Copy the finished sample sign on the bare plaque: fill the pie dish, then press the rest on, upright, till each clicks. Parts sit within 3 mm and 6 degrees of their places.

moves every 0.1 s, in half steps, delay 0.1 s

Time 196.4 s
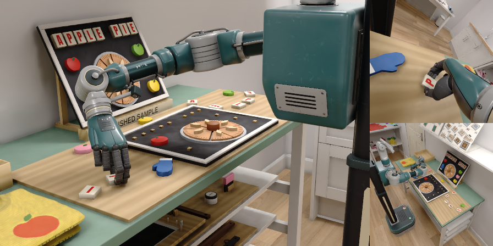C517 R459613510501600498544497410032t515522625i523570625m506568626r490540566l479539560e513553574

Rt501504499i500499500m500498499
Rt501513497i500496499m500494498r500500498l500500498
Rt502520495i499493498m499491497r500500497
R501496498t501520495i499491498m499490497r500500497l501500497
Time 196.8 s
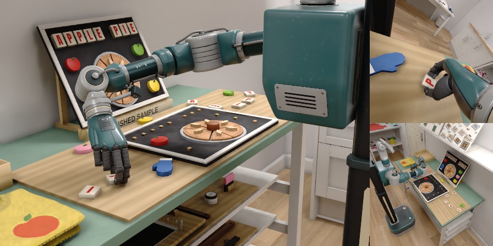C517 R459613510502600498544497410030t515524624i524569625m506568625r490540564l479539558e513553574

R501480498t501520495i499491498m499489497r500500497
R502460501500498500500r500500497l501501497
R504452517500486500500r500500497
R507456535500472500500r500500497l500500498
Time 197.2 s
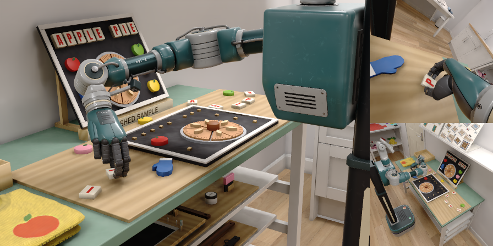C517 R459606511502600498547497412029t515524624i524569625m506568626r490540561l479540555e512550575

R512470559500454500500r500500497l500500498
R518484577500440500500
R518494586500434500500r500501498l500501498
R518500588503432499500
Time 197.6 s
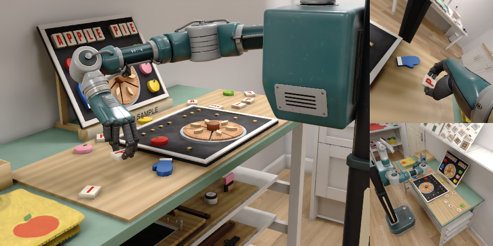C517 R461602524502600498573497431029t515524624i524569625m506568626r490540558l479540553e512547575

R518502588503430499500
R519500588503430499500r499501499l500501499
R519500588502430501500
R519500588502432501500
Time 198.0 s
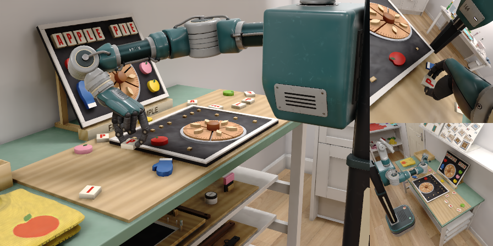C517 R465602545503600500598497479029t515524624i524569625m506568626r490542556l478542551e512543576

R518500588503432499500r500502499e512468522
R518502588503430499500e512446522
R518500586503430499500e518434525
R520498586502432501500e522438531
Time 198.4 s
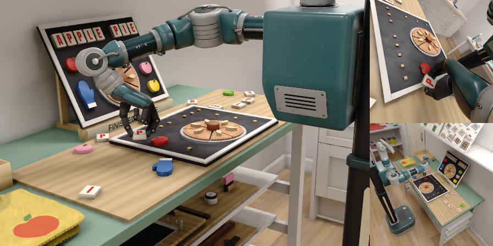C517 R468602563503600502596497528029t515524624i524569625m506568626r490543556l478542551e515533582

R520502586501432498500
R518498588500432500500
R518500586500432500500
R518502581502434501500
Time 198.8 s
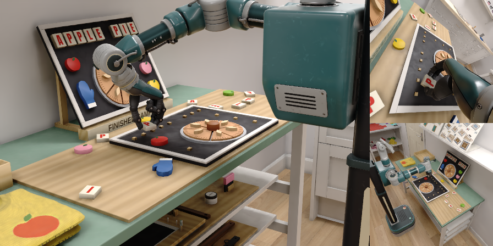C517 R471602582502600503572497570029t515524624i524569625m506568626r490543556l478542551e523525591

R512512559503452499500
R508520534503472499500
R503520514502486501500
hold
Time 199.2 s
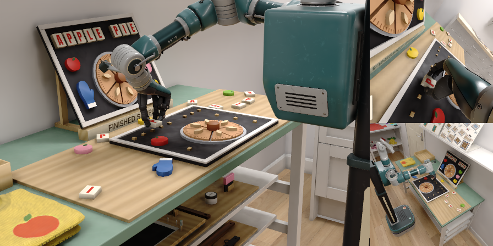C517 R473606591502600504552496585029t515524624i524569625m506568626r490543556l478542551e528524597

R502502501500498500500
R501500498
hold
hold
hold
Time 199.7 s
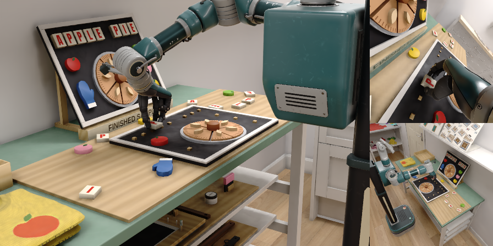C517 R473606592502600504551496586029t515524624i524569625m506568626r490543556l478542551e529524597

hold
Rt500519495i499491498
R500498496
hold
hold
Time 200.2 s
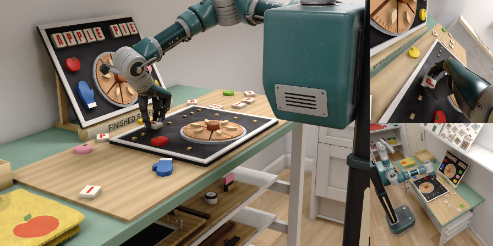C517 R473606591502600504551496586029t514524624i523568625m506568626r490543556l478542551e528524597

hold
R500502496503502499500
R496506494
R496506494
R497506497
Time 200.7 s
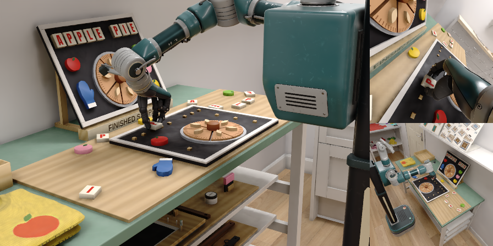C517 R472607591502600505552494585029t514524624i523568625m506568626r490543556l478542551e527525596

R502506496
R502508496
R501510498
R501512498
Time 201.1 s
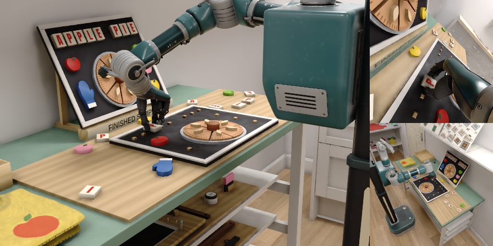C517 R472608591502600505552494585029t514524624i523568625m506568626r490543556l478542551e527526595

hold
hold
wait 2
Rt503519495i499491497m500489495
hold
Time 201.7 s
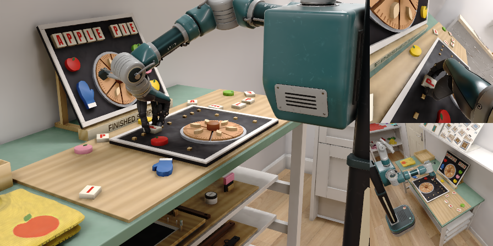C517 R472609591502600505552494585029t514524624i523568625m506568626r490543556l478542551e527526595

hold
hold
Rt501515497i499493499m500492498
R501498498497500501500t500505499i500498499m500497499
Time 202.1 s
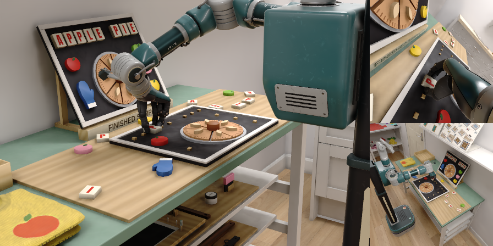C517 R472609591502600505552494585029t514524624i523568625m506568625r490543556l478542551e527526595

R500498496t500499500i500501500m500501500
Rt500499500i500501500
R500498496t500498500i500502500m500502500
R500494496t500498500i500502500m500502500
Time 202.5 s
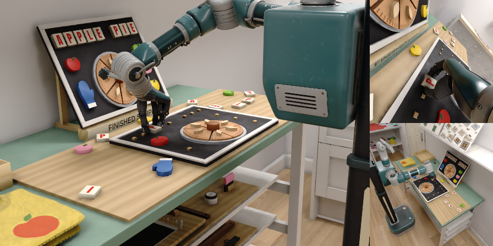C517 R472609591502600504552496585033t514522624i524571625m506570625r490543556l478542551e527526596

R500486496t500495500i500505500m500506500r500499501l500499501
R500480496i500505500r500499502
R498478490497500503500t501497500i500503500r500498506l501498505
R492480482491500507500t501499500r500499504l501499504
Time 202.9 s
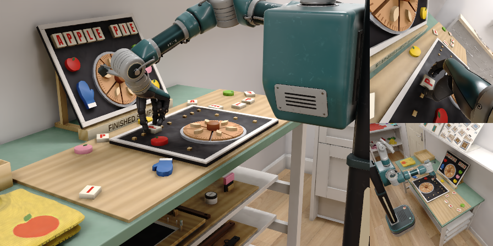C517 R472606590501600503552497585043t514518624i524576625m506576625r490542559l478540553e528525596

R487488473487500510500r500499507l501498503
R486498470485500509500r500499505l500499504
R491508479r500499503l500500504
R498516490497502503500r500500501
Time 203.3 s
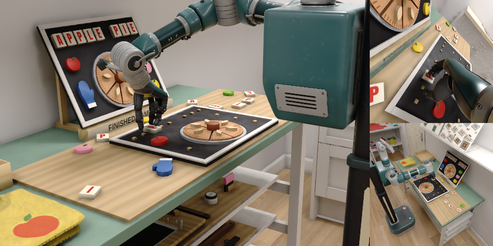C517 R469606585496600494552507585044t515517624i524576625m506576625r490540565l479539559e529525597

R500524496r500500501
R502528496
R500530496498498499500
R500524496i500501501
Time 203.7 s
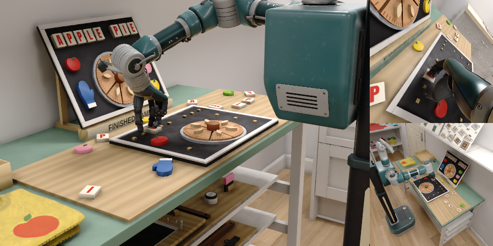C517 R470607585495600496552506585042t515517624i523575624m506575624r490540566l479539560e528526597

R500508496
R501490498i501502502m500502502
R507486509504500495500
R516488524512500492500
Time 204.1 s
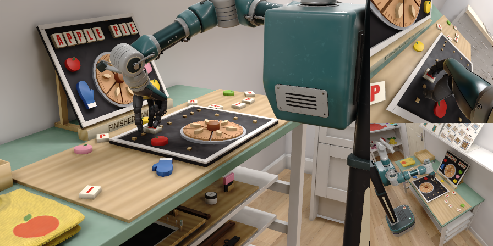C517 R470606586497600496552505585044t515517624i524577626m506576626r490540566l479539560e528525597

R517502522515500491500
R512514518511500494500i499499499m500499499
R506524507
R504528502
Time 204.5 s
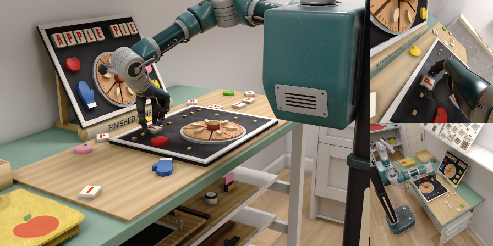C517 R472607590501600504552496585043t515517624i524576625m506576625r490540566l479539560e528525596

R501520498
hold
hold
R502502496t500501500i500498500m500498500
R502500496t500503500i500496500m500496500
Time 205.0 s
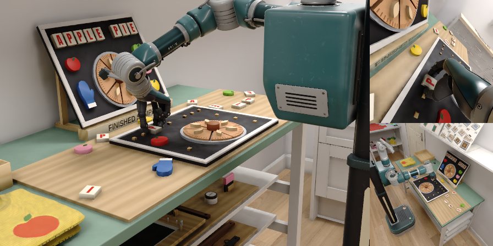C517 R472610591501600504552496585040t515520624i523575625m506575625r490540566l479539560e527527596

Rm500496500
R502498496t500504500i500496500m500496500
Ri500496500m500496500
Rt500503500i500501500m501500500
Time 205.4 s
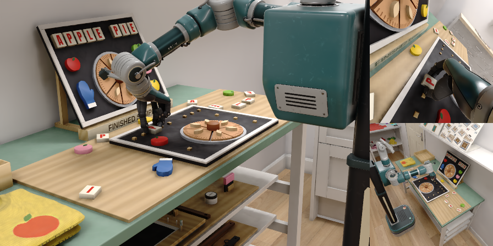C517 R472610591501600504552496585033t515523624i523571625m506570625r490540566l479539560e527527596

Rt500503500m500501500
Rt500499500i500499500m500499500
R499498497t501509498i500493499m500493498r500500499l500500499
R499496497t502520495i499488498m500488497r500500497l501500497
R499494497t502527491i499486496m499486495
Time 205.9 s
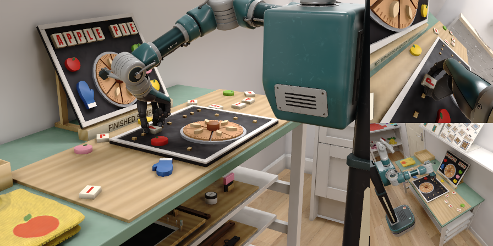C517 R472610591502600504552496585030t515525624i524570625m507570625r490540565l478539559e527527596

R499492497r500500497l501501497
R499492497t502526491i498485496m499485494r500500497
Rr500500497l500500498
Rr500500497l500500498
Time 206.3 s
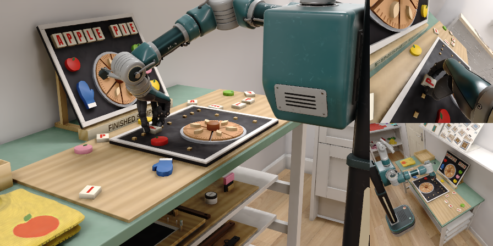C517 R472609591502600504552496585028t515526624i523570625m506569625r490540561l479540555e527527596

Rr500500497l500500498
Rt502520494i499489497m500489496
R502494496t501507498i500496499m500496499r500500501l500500501
R502496496t500499500i500501500m500501500
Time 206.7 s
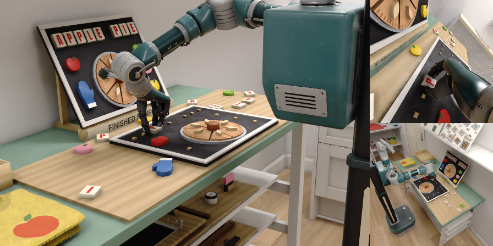C517 R472609591502600504552496585029t515526624i523570625m506570626r491540559l479540553e527526596

R501498498t500499500i500501500m500501500
Rt500498500i500502500m500501500
Rt500498500i500502500m500502500
R501498498t500494500i500505500m500505499r500500501l500500501
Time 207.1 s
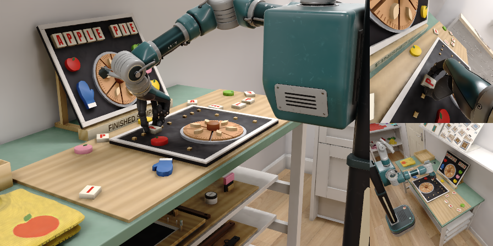C517 R472609591501600504552496585034t515523624i523573625m506572626r490540560l478540555e527526596

R503480499t500489500i500510500m500510499r500500502l500500502
R501462503t500488500i500510500m500511500
R496466520500498500500m500507500r500500502l500500502
R491482542500496500500r500500502e507488505
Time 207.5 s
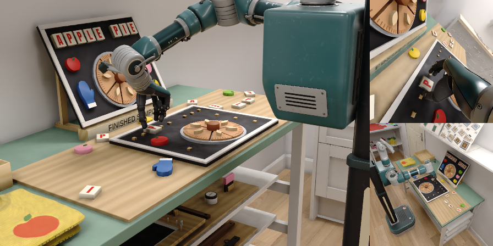C517 R472604592501600504552496586057t515511624i523583625m506583625r491540562l478540557e529523597

R484494569500494500500r500500502l500500502
R478498588500492500500r500500502
R478500599498492499500r500500502l501499502
R479502597500492500500
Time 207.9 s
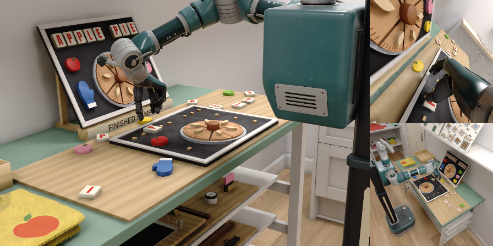C517 R468603610502600503547497588059t515510624i523584625m506584625r491540565l478540559e531524599

R485504572500494500500
R492506540
R496506516501498503500
R498504504
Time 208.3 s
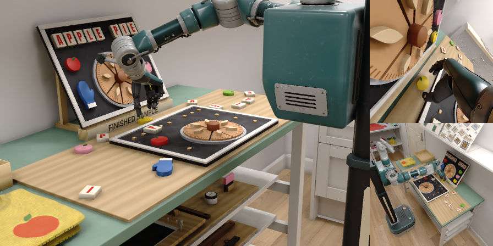C517 R465604620502600502545497589059t515509624i523584625m506584625r491540566l479539560e532526600

hold
R501500498
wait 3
R499512497503500499500
R499526497
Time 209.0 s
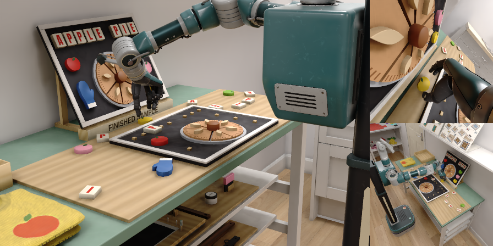C517 R465605621501600503545497589059t515509624i523584625m506584625r491540566l479539560e531527600

R499534497503502499500
R501532498
R502526496
R501516498
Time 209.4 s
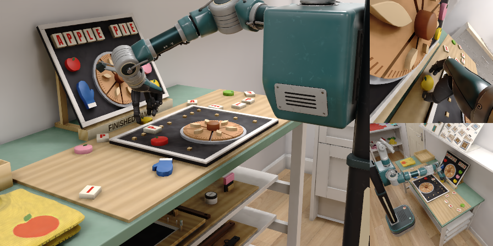C517 R465612621502600504545495589059t515509624i523584625m506584625r491540566l479539560e530531599

R501508498
hold
hold
R502502496t501506501i500495500m500495500
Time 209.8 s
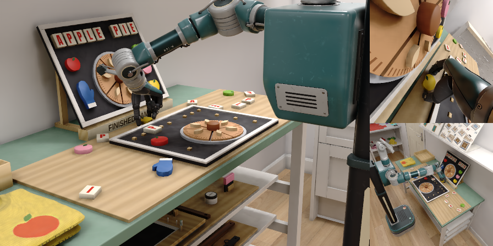C517 R465612621501600504545496589060t514509624i523584625m506584625r491540566l479539560e530531599

R500498496
Ri500495500m500495500
R501498498i500495500m500495500
Rt501504500i500495500m500495500
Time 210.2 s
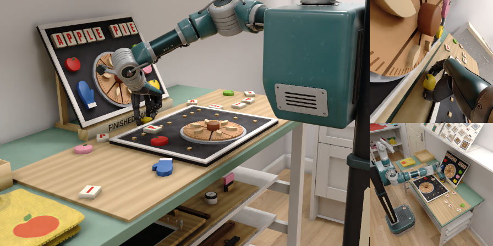C517 R464612621501600504545496589051t514512625i523578625m506578625r491540566l479539560e529531599

Rt500504500i500495500m500495500
Rt500504500i500495500m500495500
Rt500500499i500495500m500495500
Rt500504499i500498499m500499499
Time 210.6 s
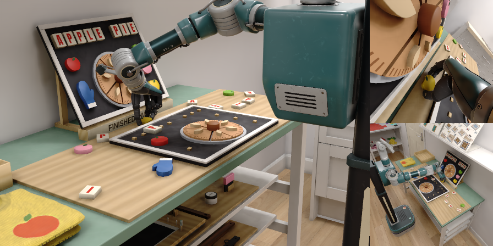C517 R465612621502600504545496589044t515513625i523572626m506572625r491540566l479539560e529531599

Rt501513498i500496499m500497499r499501498l500500498
R502494496t502522497i499493499m500494498r500500497l500500497
R502478496t502522496i499491498m500492497r500500497l501500497
R503458497i499488498m500489497r500500497l501501497
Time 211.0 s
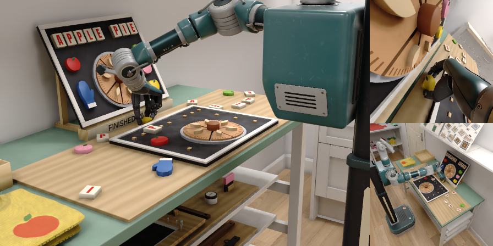C517 R465611621502600504545495589041t515517624i524573626m506573625r490540563l479539557e530530599

R517446496r500500497
R536446491t501521496r500500497l500500498
R573458485500502500500r500500497l500500498
R605472481500504500500
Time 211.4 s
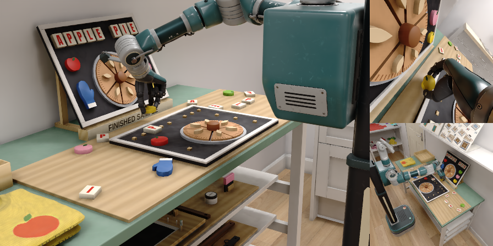C517 R470602620502600504545495589041t515516624i524572626m506572625r490540560l479540554e534524601

R624486478498506499500r500501498l500501498
R627494477498506499500e591476542
R625500476498506499500e591480536
R627500475r499501499l500501499e594486530
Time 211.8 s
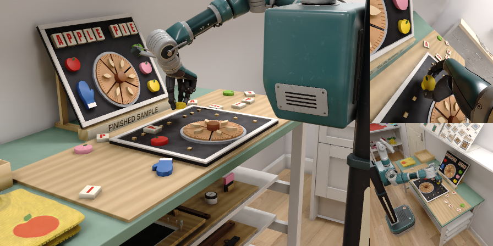C517 R498599616501600504549496587041t515516624i524572626m506572625r491541558l479541552e557516613

R627500475499506497500e597494527
R627500477499506497500e601498523
R627500477499506497500t502521496r500501499e605502518
R627500477499506497500
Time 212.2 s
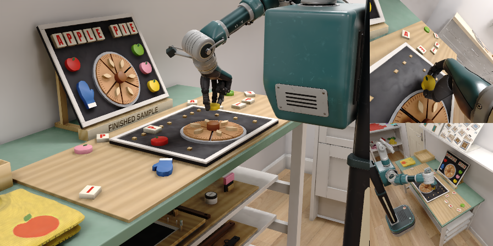C517 R524599612502600503552496585041t515516624i524572626m506572625r490542557l478542551e578515618

R627506477
R618514478499504497500
R583524483498504499500e586546501
R542532492e545540501
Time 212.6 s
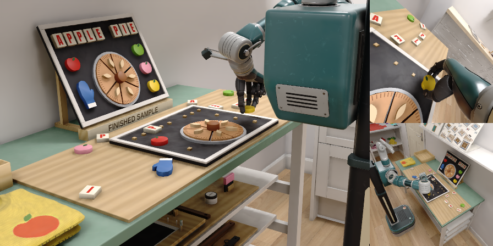C517 R547602608502600502554497584041t515516624i524572626m506572625r490542556l478542551e599521619

R514526497501502498500
R505514498
hold
Re511512500
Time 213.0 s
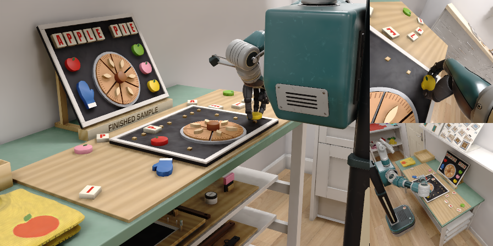C517 R549606608503600502555497583041t515516624i524572626m506572625r490542556l478542551e600524619

hold
Re509516499
hold
hold
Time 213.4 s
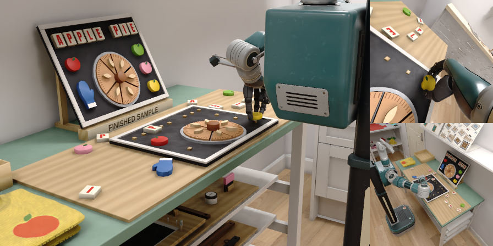C517 R549606608503600502555497583041t515516624i524572626m506572625r490542556l478542551e602527619

hold
R501504498504506500500
R500510500508510501500
R500512500
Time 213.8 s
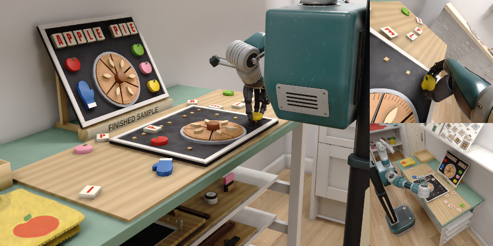C517 R549607608503600505558495581041t515516624i524572626m506572625r490542556l478542551e600527620

R501508498
R502506496t503521496i498488497r500501499
R500506496
R499508497
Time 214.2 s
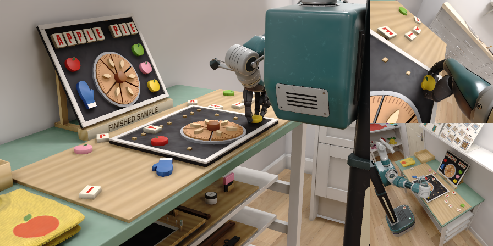C517 R549608608502600505559494581041t516516624i524572626m506572625r490543556l478542551e599528620

R499510497
R501508498
hold
hold
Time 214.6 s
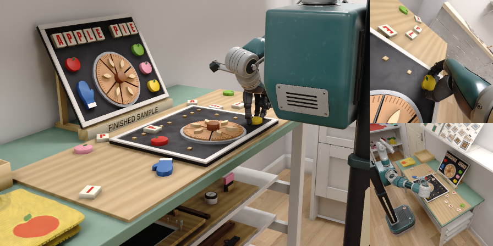C517 R549610609502600506559494581041t516516624i524572625m506572625r490543556l478542551e598528620

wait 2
R499500497498502499500t500511499i499494499m500495499
R499498497496502500500t500501500i500500501m500499500
R497498497t500499500i500501500m500501500
R498498495t500499500i500501500m500501500
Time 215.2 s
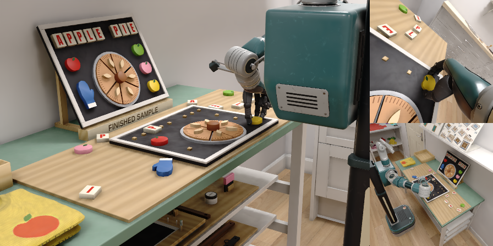C517 R549609609502600504559495580043t516515624i524573626m506572625r490543556l478542551e599528620

R498496495t500498500i500502500m500502500
R498494495t500497500i500502500m500502500
R498488495t500494500i500509499m500509499r500499504l500499502
R499482493t500497500m500509499l500498505
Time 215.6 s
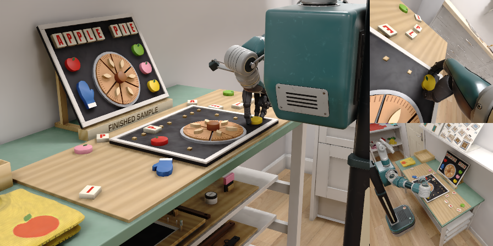C517 R549609608502600503559496580049t516512624i524577626m506576626r490543556l478542551e599528620

R495478487497500503500t499500500i500505500m500506500r500498507l500499504
R488480478491500507500m500501500
R481488468487500510500i500499500m500499500r500501503l500500502
R479498467487500510500r500500502
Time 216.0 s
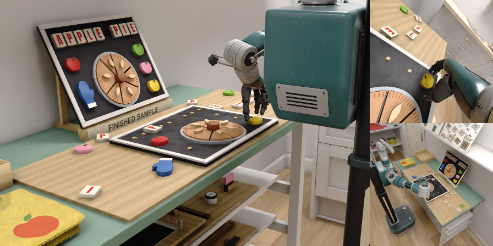C517 R547605605499600499559501581058t515511624i524583626m506584625r490541563l478540556e599526620

R486508477491500507500r500500502
R496514490l501500502
R500522496r500499501
R502528496r500499501
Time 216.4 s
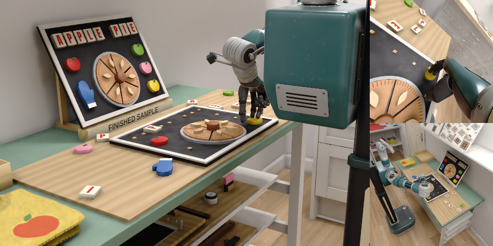C517 R544606601495600494559507580056t515511624i524582625m506583625r490541565l478540558e598527620

R502528496m500500501l500499501
R501524498i500501501
R501506498
R503490499m500501502
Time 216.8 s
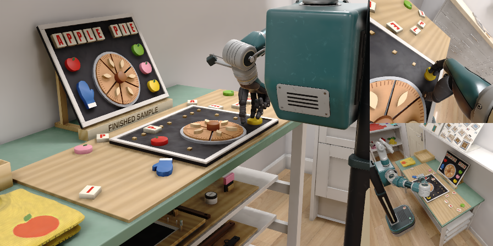C517 R544607601496600497559505580055t515511624i524581625m506581624r490540566l478539560e597527620

R512486514502500496500e521494496
R522490526512500492500e516494498
R522502526513500490500e509502499
R516516520509500493500e502506501
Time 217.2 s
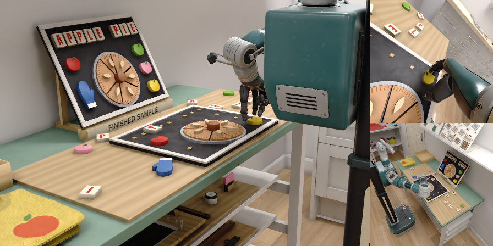C517 R547605606500600500559500581057t515511624i524583626m506583626r490540566l478539560e600527620

R509524510506500496500
R504526502m500500499
R501518498
hold
